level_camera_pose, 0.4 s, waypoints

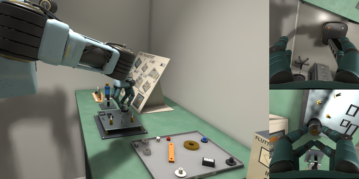R -51 312 914, -2 100 -2, -82 -2 -57, 24, tips 18 -19 131, 19 21 132, -19 7 127, -19 -7 127. L -405 100 1032, 0 100 0, 58 0 -81, 112, tips 19 66 131, 19 -66 131, -19 -66 131, -19 66 131. Base. Camera 373, 0 26 97, 100 -2 0
R487578478498600498418498443024t500500500i500500500m500500500r500500500 L399525508500600500558500419112t500500500i500500500m500500500r500500500 B500500500

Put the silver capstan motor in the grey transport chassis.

R487579478498600498418498443007t500527486i500457473m500475482r500525482
